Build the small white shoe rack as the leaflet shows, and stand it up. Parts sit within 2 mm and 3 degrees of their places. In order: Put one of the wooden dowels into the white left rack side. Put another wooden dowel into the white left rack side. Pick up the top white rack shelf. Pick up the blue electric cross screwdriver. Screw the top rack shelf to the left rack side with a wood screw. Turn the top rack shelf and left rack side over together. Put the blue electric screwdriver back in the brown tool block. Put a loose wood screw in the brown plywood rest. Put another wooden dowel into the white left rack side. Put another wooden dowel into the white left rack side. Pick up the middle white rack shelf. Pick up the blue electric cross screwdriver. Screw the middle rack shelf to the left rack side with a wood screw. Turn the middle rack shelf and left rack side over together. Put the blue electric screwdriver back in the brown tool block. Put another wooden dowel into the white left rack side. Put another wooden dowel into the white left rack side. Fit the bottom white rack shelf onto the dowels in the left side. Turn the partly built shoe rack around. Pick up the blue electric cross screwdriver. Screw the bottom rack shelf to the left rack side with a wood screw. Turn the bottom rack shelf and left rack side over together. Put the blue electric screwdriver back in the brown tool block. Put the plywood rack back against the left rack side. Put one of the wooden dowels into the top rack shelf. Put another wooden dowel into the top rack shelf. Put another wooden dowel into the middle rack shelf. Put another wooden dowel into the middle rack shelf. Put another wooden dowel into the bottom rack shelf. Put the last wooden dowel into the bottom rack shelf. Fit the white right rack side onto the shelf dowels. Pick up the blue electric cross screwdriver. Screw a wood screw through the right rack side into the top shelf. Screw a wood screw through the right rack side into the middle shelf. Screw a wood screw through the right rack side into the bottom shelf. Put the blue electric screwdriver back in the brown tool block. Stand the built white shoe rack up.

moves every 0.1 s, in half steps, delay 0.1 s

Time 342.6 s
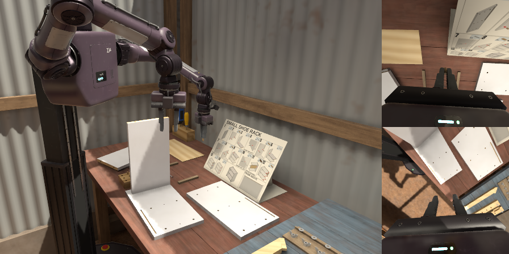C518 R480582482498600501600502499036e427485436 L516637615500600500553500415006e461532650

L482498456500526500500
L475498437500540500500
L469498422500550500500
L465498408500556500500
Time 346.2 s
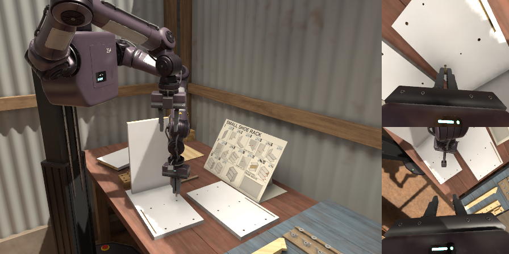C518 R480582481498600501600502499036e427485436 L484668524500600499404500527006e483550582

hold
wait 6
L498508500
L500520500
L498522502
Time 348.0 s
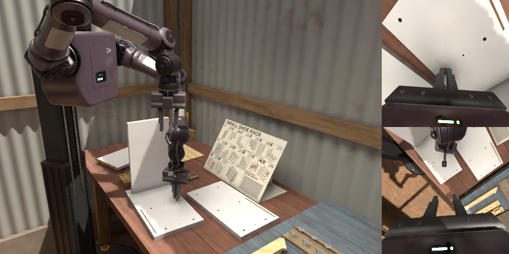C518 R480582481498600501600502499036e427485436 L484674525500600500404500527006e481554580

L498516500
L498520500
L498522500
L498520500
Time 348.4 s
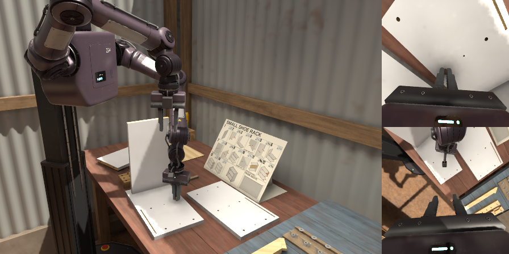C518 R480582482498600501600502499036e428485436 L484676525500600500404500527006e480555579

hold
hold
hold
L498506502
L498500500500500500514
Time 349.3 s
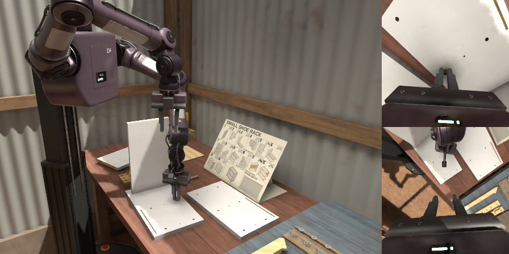C518 R481582481498600501600502499036e427486436 L484676524500600500404500527016e480555579

L498498502
L498494502
L500470502500498500500
L501446504500494500500
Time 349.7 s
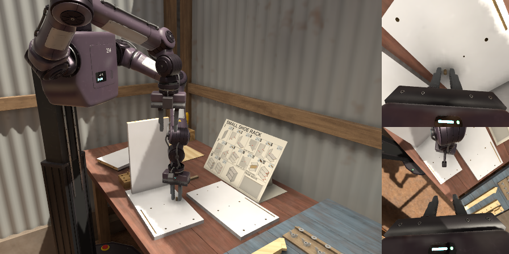C518 R480582481498600501600502499036e427485436 L484675524500600500404500527020e481553580

L499442508500482500500
L502450514500470500500
L506458529500456500500
L513468549500446500500
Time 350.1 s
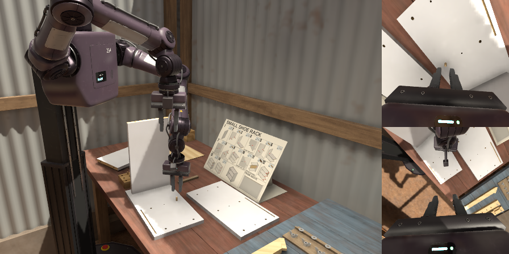C518 R480582481498600501600502499036e427485436 L485663526500600499401500510020e484548588

L517480566500440500500
L521490576500436500500
L521496578500434500500
L519498576500436500500
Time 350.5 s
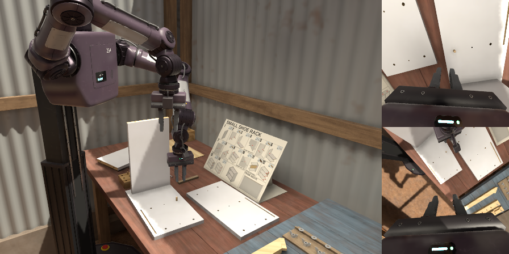C518 R480582482498600501600502499036e427485436 L489659541500600500407500464020e484548604

L521498576500436500500
L521498576500434500500
L521500576500436500500e482494557
L521500576500436500500
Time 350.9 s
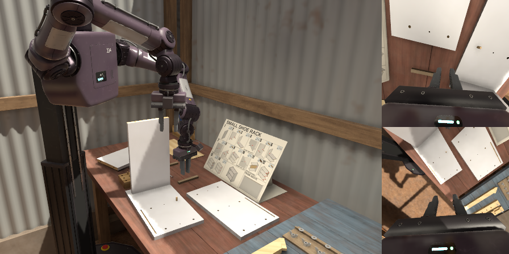C518 R480582482498600501600502499036e427485436 L493659556500600500431500428020e480548616

L521500578500436500500
L521500578500434500500
L521498576500434500500
L520498574500436500500
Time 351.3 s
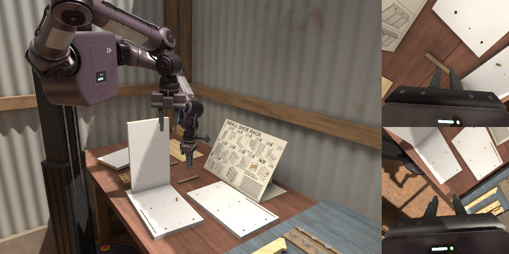C518 R480582482498600501600502499036e427485436 L499659575500600500480500402020e473546632

L519500576500436500500
L518498574500436500500
L506498574500436502500
L489498568502434500500
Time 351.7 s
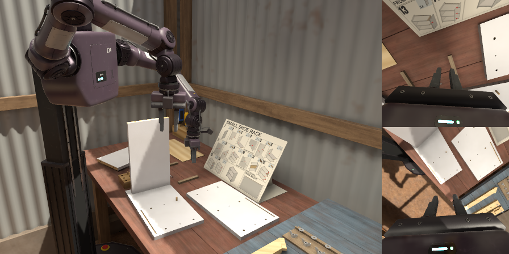C518 R480582482498600501600502499036e427485436 L503659591500600499529499404020e467545641

L461498538502434500500
L436498503500436500500e477496523
L425498480500436500500
L425498468500434500500
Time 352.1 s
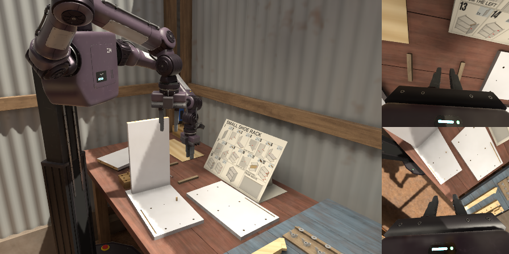C518 R480582482498600501600502499036e427485436 L494659598500600500572500430020e460544647

L426498462500434500500
L426500462500434500500
L428500463500434500500
L428500463500436500500
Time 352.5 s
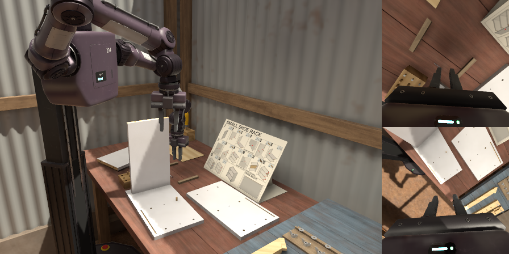C518 R480582482498600501600502499036e428485436 L478659590500600500596500474020e457547648

L428498461500436500500
L426498462500434500500e503520490
L426500464500434502500
L428500463500434502500
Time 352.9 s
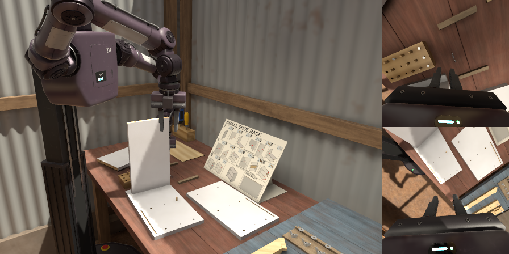C518 R480582482498600501600502499036e428485436 L464659583500600500599500517020e457550647

L428498463500434500500
L428498463500434500500
L429500465500436500500
L431500465500438500500
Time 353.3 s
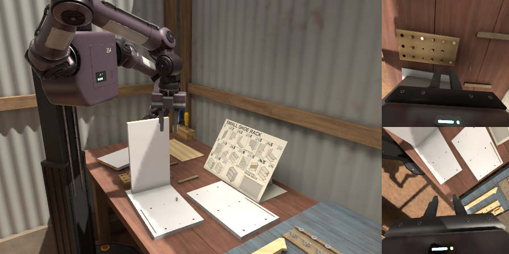C518 R480582482498600501600502499036e428485436 L447659574500600500574500567020e455560643

L437498468500444500500
L444498471500450500500e493534477
L452500476500456500500e493530479
L461500479500464500500
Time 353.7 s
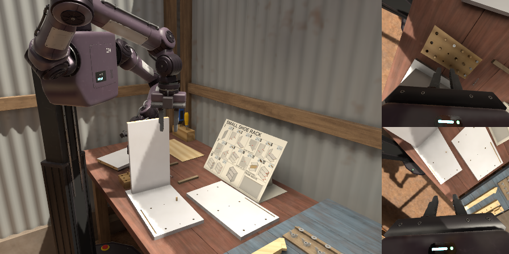C518 R480582482498600501600502499036e428485436 L435659568500600500545500589020e453566640

L468500484500472500500
L476502489500480500500
L485514496500488500500
L494526499
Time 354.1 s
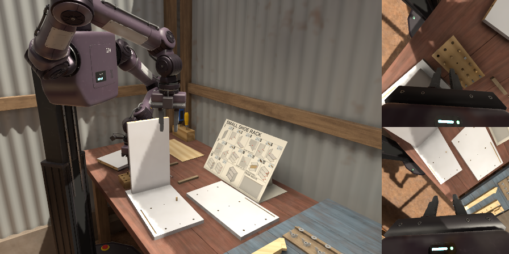C518 R480582482498600501600502499036e428485436 L428660564500600500523500597020e450572637

L496528501
L498524500
L498514500
hold
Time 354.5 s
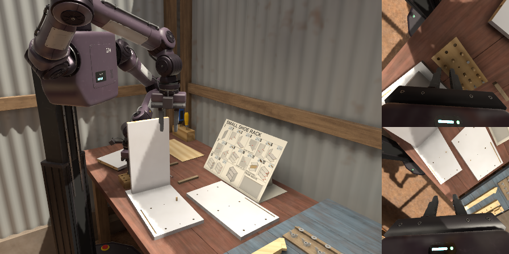C518 R480582482498600501600502499036e428485436 L428665564500600500522500598020e450572636

hold
hold
hold
L498514498
L498528498
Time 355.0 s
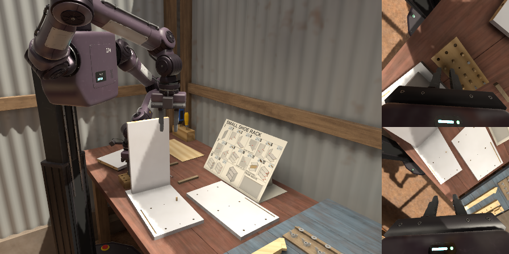C518 R480582482498600501600502499036e428485436 L428667564500600500522500597020e450573636

L498530498
L498522498
L498512500
hold
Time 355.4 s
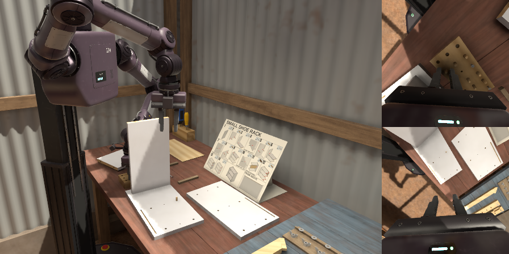C518 R480582482498600501600502499036e428485436 L428672563500600500522500597020e450574635

hold
L498498500500500500480
hold
L498500500
hold
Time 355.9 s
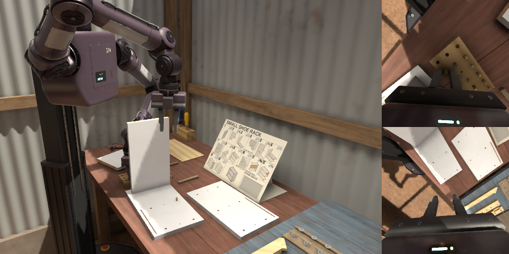C518 R480582482498600501600502499036e428485436 L428672564500600500522500597007e450574635

hold
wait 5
L498502498
hold
hold
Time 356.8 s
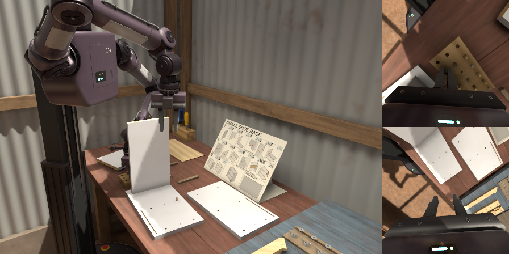C518 R480582482498600501600502499036e428485436 L428672564500600500522500597006e450574635

R496484499 L498480498e506494501
R494468497 L500458500e507490507
R494464499500500498500 L517456510500506500500
R496466501 L538464523500514500500
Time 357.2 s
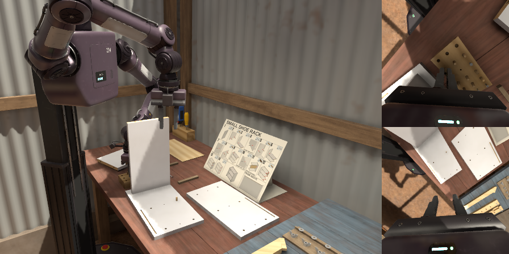C518 R480578481498600501600502498036e425483436 L428666564500600499523501597006e451571637

R496466501 L566468539500522500500
R498466500 L592468552500530500500
R498468500 L603468560500536500500
R498466500 L606466564500538500500
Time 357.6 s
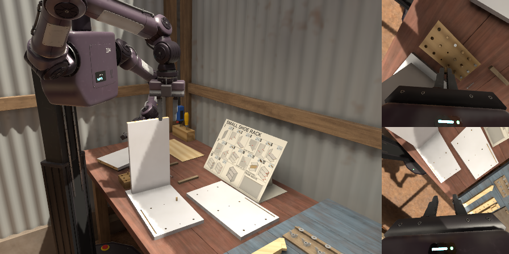C518 R480571481499600501600501499036e424481436 L442660571500600499538501593006e453562643

R498466500 L608466564500536500500
R496466499 L606466562500536500500
R496466499 L606466562500536498500
R498468498e494482513 L607466562502538498500
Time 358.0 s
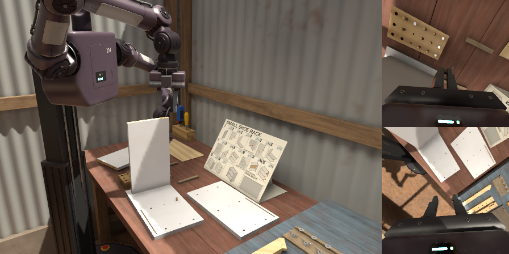C518 R480564481499600501600501499036e421479437 L466653585499600499562501578006e453548651

R498468500e491474519 L607466562502538500500
R498470500e487472522 L607464562500538500500
R496480499e492482515 L608464564500536500500
L606464564502536500500
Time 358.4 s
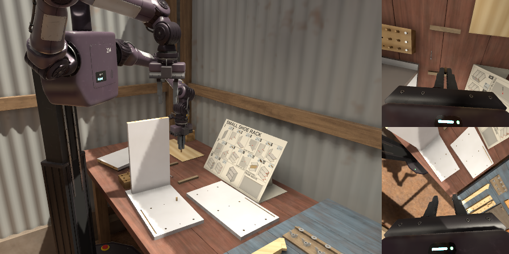C518 R480557482499600501600502499036e418474440 L490645599500600499582501557006e453541654

L607464560502538498500
L598468555500536498500e531492479
L559478534500522500500
L518490512
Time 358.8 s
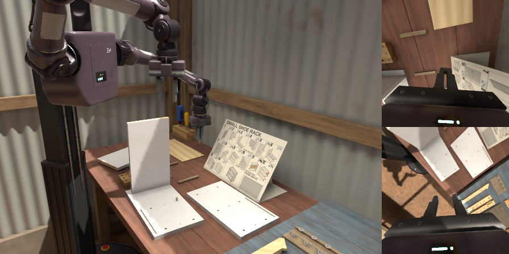C518 R480557481498600501600502499036e418473440 L513638613499600499594501533006e457539651

hold
hold
hold
hold
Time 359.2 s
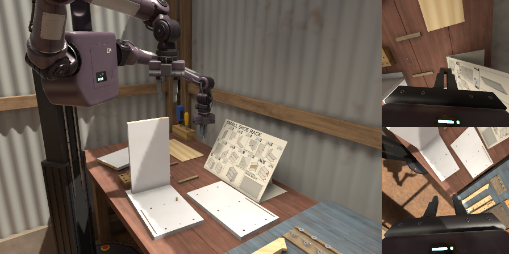C518 R480556482499600501600501499036e417473440 L516637615499600499595501530006e458539651

hold
L497498496
hold
hold
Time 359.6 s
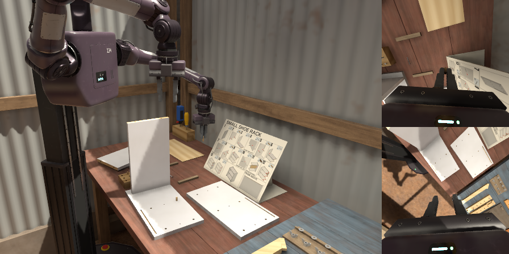C518 R480557482498600501600502498036e418473440 L516637614499600499595501530006e458539651

hold
R496500499
R496510499e505510503 L498508498e504512497
R496524499e505526503 L498524498e504528497
